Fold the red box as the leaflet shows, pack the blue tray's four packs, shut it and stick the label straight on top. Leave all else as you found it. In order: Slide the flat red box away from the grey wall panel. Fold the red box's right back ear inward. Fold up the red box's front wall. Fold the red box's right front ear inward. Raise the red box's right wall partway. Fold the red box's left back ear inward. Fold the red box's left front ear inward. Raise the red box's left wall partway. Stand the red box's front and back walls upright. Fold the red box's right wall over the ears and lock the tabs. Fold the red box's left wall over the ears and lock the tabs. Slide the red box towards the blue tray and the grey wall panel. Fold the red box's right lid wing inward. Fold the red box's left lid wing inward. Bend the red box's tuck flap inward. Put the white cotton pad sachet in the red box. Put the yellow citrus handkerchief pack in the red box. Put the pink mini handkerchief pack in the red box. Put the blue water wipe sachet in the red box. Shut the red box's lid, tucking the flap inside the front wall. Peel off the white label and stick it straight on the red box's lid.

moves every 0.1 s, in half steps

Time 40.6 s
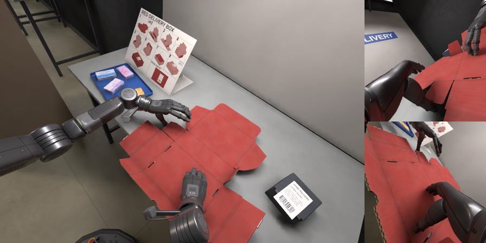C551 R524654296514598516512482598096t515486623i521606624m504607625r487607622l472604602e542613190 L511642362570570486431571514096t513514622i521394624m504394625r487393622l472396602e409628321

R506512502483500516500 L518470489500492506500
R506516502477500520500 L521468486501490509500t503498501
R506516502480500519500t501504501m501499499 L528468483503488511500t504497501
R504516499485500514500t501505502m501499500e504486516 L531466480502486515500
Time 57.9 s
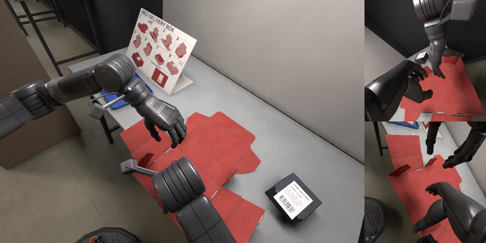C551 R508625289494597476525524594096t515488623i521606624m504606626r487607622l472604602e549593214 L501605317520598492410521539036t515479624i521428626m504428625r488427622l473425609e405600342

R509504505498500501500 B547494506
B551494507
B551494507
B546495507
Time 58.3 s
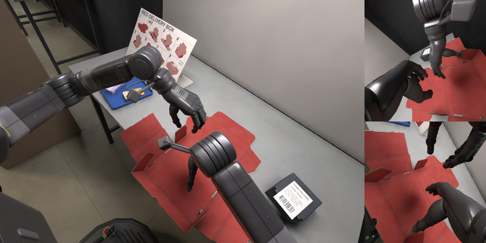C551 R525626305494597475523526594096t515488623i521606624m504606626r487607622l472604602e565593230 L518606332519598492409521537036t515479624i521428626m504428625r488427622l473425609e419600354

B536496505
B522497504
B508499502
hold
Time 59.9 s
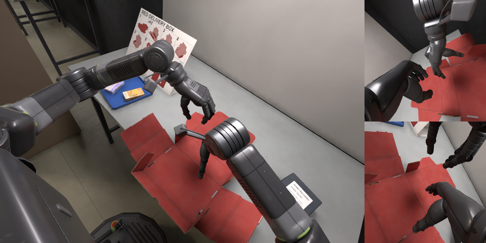C551 R531626312494597475522526594096t515488623i521606624m504606626r487607622l472604602e573592238 L524606339520598492409521536036t515479624i521428626m504428625r488427622l473425609e425600360

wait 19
R497498497 L499500496m500499500
R489502488 L499514489503500505500t500506500i500494500m500494500r500494500l500495500
R478504477 L500534481505502512500t500512500i500489500m500488500r500488500l500492500
R462510459498502499500 L501560471508504521500t500516500i500484500m500484500r500485500l501488500
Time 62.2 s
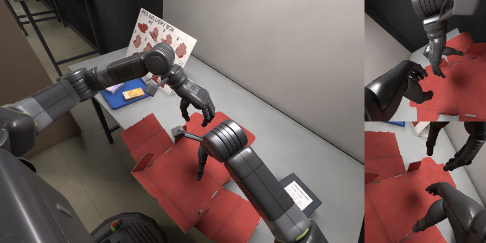C551 R529627310494597475522526594096t515488623i521606624m504606626r487607622l472604602e573593238 L524609338516598494409517537047t515484624i521422626m504422625r488421622l473420610e426600360

R447514446498502501500 L507580464511504526500r500489500
R438518437498502501500 L520592468509504524500
R434518434498502501500 L538594478507502517500l499496499
R433518433498504501500 L554592489503502509500l499497499
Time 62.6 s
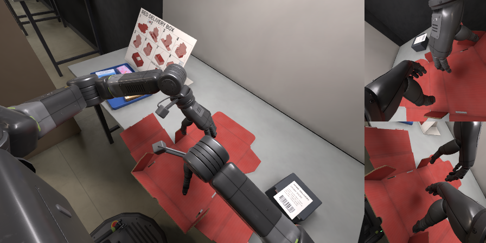C551 R518630299494596474524527593096t515488623i521606624m504606626r487607622l472604602e572597237 L527626333501600499408501539070t515495624i521411626m504411625r488411622l473411609e433604358

R434520436 L560590495
R444522445 L561586500
R455528455500502500500 L554584500
R468540467502502499500e492524498 L535576500
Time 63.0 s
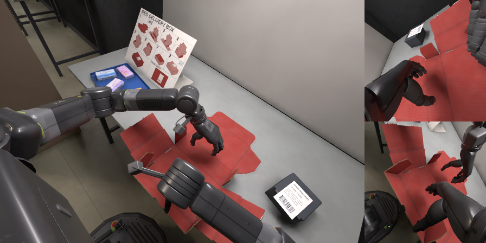C551 R507635289493596474525527593096t515488623i521606624m504606626r487607622l472604602e570602238 L538643332499600500408499540070t515496624i521410626m504411625r488411622l472409608e442611352

R478550477504500499500 L515568498
R489554488507500498500 L501554498
R497550497507500498500 L499540498
R508534509500500500500 L498522499
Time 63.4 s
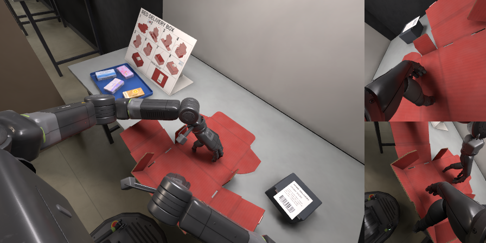C551 R504645286494597477526523594096t515488623i521606624m504606626r487607622l472604602e569607235 L541654332500600500408500540070t515496624i521411626m504411625r488411622l472409608e443615349

R516516517491500503500
R524504524482500505500
R527500529479500506500 Lm500499501
R528500532479500506500
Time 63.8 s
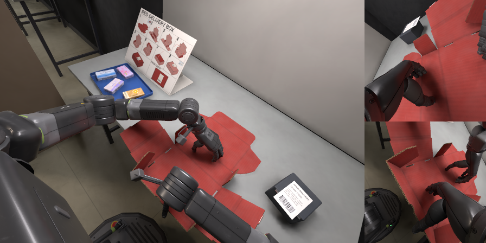C551 R508647290491594468525533591096t516485622i521606624m504606626r487607622l472604602e569606236 L541654332501600500408501540070t515496624i521412626m504411625r488411622l472409608e443615349

R529502530482500505500
R521506521486500504500t499505501
R513508512489500503500t499507502 Lt501499500i500498499
R506510506489500503500t499508503
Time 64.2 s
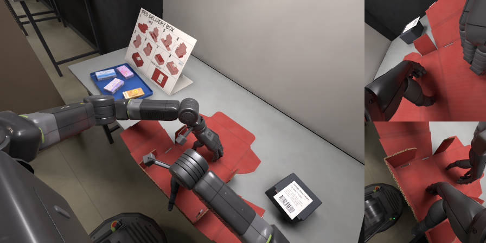C551 R511647293488590458524544587096t516484621i521606624m504606626r487607622l472604602e569605238 L541654332501600500408501540070t515496624i521412626m504411625r488411622l472409608e443615349

R505510504489500503500t499508502 Lm500498501
Rt499509503 Lt501498501
R501512496t500509503m499502500 Li500501501
Rt501508503m499503500
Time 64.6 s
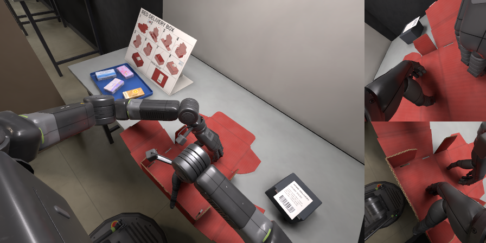C551 R512647294487588455523547585096t514485622i521606624m505604625r487607622l472604602e568605239 L541654332501600500408501540071t515496624i521410625m504411625r488411622l472409608e443615349

Rt501509503
Rt502511503m499503500 Lt501498500
Rm499503500 Lm500499501
Rt502512503m499504500 L498506501t501487500i500506500m500504500r500505500l500505501
Rt502511503 L498484501t502471497i499515499m500508499l500506501
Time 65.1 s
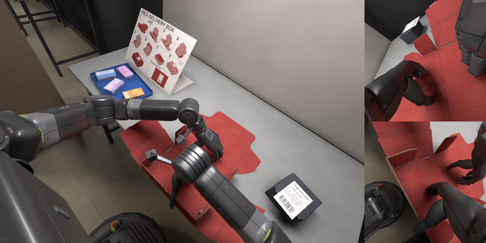C551 R512647294487588455523547585096t514487622i521606624m505605625r487607622l472604602e568605239 L541654332501600500408500540069t515495625i521411626m504411625r488412622l472410609e443615349

Rm498504500 L493452508497502503500t503457491i499523498m500514498r500505500
R501512496t502510503m498505500 L486414519495508503500t503462488i500523496m500516497r500507500l500506500e501454523
Rt502510503m498506500 L472400535489516507500t502473489i500521495m500518498r500512500l500511500
Rt502509502 L457410552484524512500t497522507i501495502m500498502r500501500l500500499
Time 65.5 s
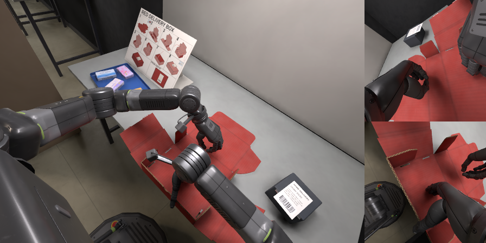C551 R512647294487588455523547585096t514487623i521606624m504605625r487607622l472604602e568604239 L538641335498600497410499544000t518449614i521439622m504430622r488421622l472420610e443608353

Rt502508502m498506500 L449426564477530514500m500498503r500503500l500502500
Rt502507501 L445432569474532515500r500504500l500503500
Rt502505501m498507499 L458448554479524513500
Rt502504500m498508499 L479472529489514509500t500503500
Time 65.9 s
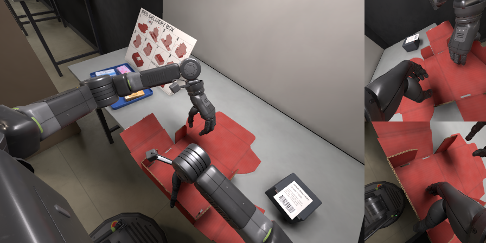C551 R512647294487588455523547585096t515490623i521606624m504604625r487607622l472604602e568604239 L528628347487598484421499561035t515478625i521428626m504428625r488426622l472424609e444600356

Rt502502500
Rm497509499
Rt501502501
R501498498500500500500m497510499 L500498500500500500500
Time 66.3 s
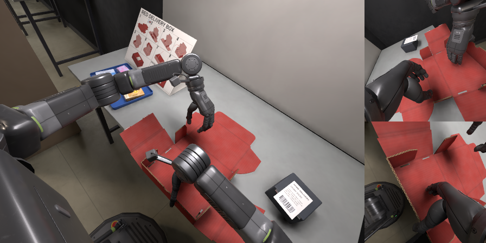C551 R512647294487588455523547586096t516490622i521606624m504604625r487607622l472604602e568605239 L527627348485597483422499563036t515479624i521428626m504428625r488427622l472425609e446599356

Rm498511499
L501498498
hold
hold
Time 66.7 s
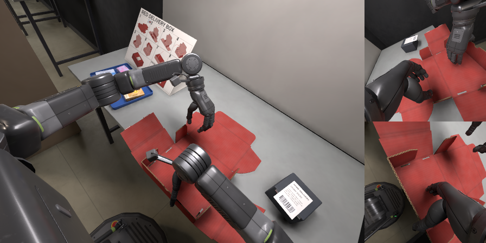C551 R512647294487589456523546586096t517491623i521606624m503609625r487607622l472604602e568604239 L527627348485597483422499563036t515479624i521428626m504428625r488427622l472425609e446599356

Rt499501500
Rm500505499
hold
Rm501504499
R499504498t499501500 L498498499
R499510496496500501500m501503499 L491498516492504506500
